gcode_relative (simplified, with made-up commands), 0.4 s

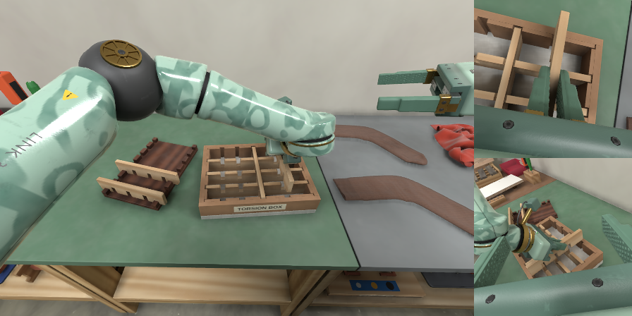R 581 -185 854, 28 93 -24, 96 -29 -1, 110. L 615 -19 654, 65 17 -74, 25 -97 0, 10. Base. Head 11 43. Camera 174 15 1016, 72 14 -68, 19 -98 0

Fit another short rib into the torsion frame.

T2 G91 G1 X-1.0 Y-0.3 Z-14.4 A0.0 B0.0 C0.0 S0.0
